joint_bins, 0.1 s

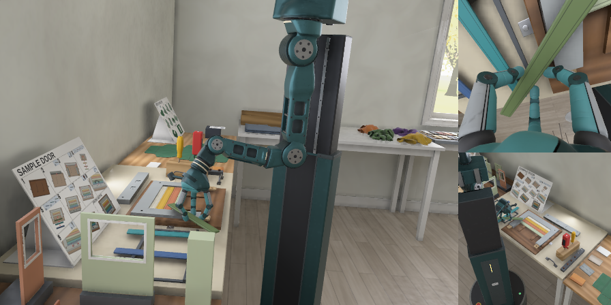R joints 49 -8 110 21 -66 148, 313 -213 857, 1 1 -100, -94 34 -1, 37, tips 0 -29 153, 22 13 152, -22 13 152. Torso joints 778. Base. Camera 1301 502 1379, -83 -50 -24, -53 85 7

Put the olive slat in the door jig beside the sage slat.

146 123 132 127 128 128 38 128 128 128 128 128 128 128 128 128 128 128 128 128
